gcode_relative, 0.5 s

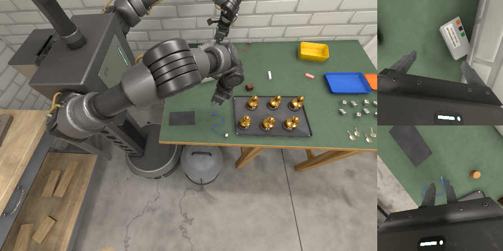R 526 -28 116, -25 8 -97, 33 95 0, 24. L 544 454 65, -30 8 -95, 12 99 4, 110. Base. Camera 474 -464 737, -9 44 -89, 100 5 -7

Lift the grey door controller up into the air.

T2 G91 G1 X-37.3 Y28.8 Z0.6 A-0.6 B6.6 C-37.0 S110.0
